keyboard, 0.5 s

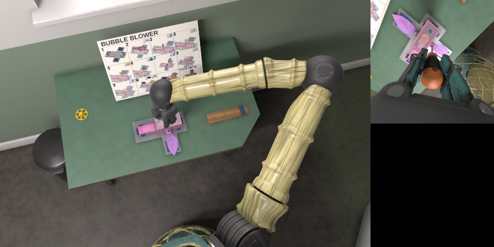R -77 1195 465, -1 100 0, 58 0 -81, 30. Base. Camera 2141, 0 94 35, 100 0 0

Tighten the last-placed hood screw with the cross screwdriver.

> d2 r6 s1 q46 x10
